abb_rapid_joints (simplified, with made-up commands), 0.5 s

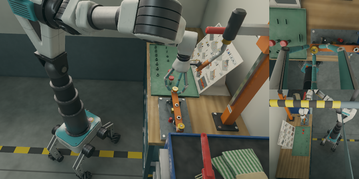R joints 38 113 -69 124 89 -55 -165, 266 -593 897, -1 0 -100, -100 -1 1, 41, tips 0 -27 199, 23 13 199, -23 14 200. Torso joints 400. Base. Camera -421 -735 1583, 60 34 -72, 51 -86 2
MoveAbsJ [37.6,113.2,-69.4,124.4,88.9,-55.4,-165.2], v10, fine, tool0;
g_MoveTo 41.1;
Set_thumb [0.0,-27.3,199.4];
Set_index [23.1,13.5,199.0];
Set_middle [-23.1,13.7,199.5];
Set_torso [400.1];
Set_base [0.0,0.0,0.0];

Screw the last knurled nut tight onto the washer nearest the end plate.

MoveAbsJ [37.6,113.2,-69.4,124.3,89.0,-55.4,-167.9], v10, fine, tool0;
g_MoveTo 34.3;
Set_thumb [0.0,-22.3,199.4];
Set_index [20.1,11.5,199.9];
Set_middle [-19.1,10.7,199.5];
